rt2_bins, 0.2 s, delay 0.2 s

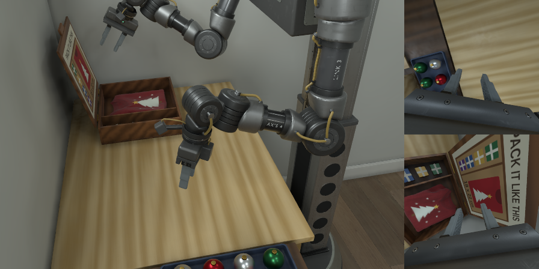R 567 -361 1066, 55 -5 -84, 83 -7 55, 41. L 423 279 952, 21 0 -98, -49 -87 -10, 44. Base. Camera 545 1004 1610, -18 -79 -58, -97 24 -2

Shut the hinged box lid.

0 138 131 148 127 116 128 152 128 128 128 128 128 128 152 128 128 128
